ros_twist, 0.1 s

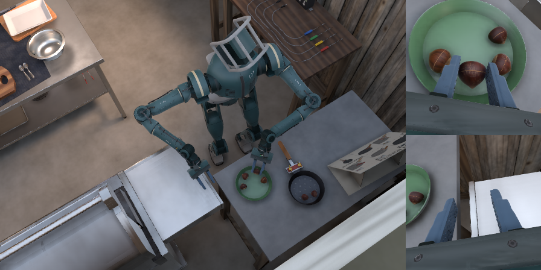R 513 -352 1018, 79 20 -58, 25 -97 -1, 46. L 532 -81 959, 54 -51 -67, -68 -73 1, 35. Base. Camera 1058 -484 2849, -40 10 -91, 37 93 -6

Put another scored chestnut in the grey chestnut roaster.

right_twist: {linear: {x: 0.000, y: 0.000, z: 0.000}, angular: {x: 0.00, y: 0.00, z: 0.00}}
right_gripper: {position: 0.046}
left_twist: {linear: {x: 0.086, y: 0.107, z: 0.086}, angular: {x: 0.01, y: 0.00, z: 0.32}}
left_gripper: {position: 0.025}
cmd_vel: {linear: {x: 0.000, y: 0.000}, angular: {z: 0.00}}
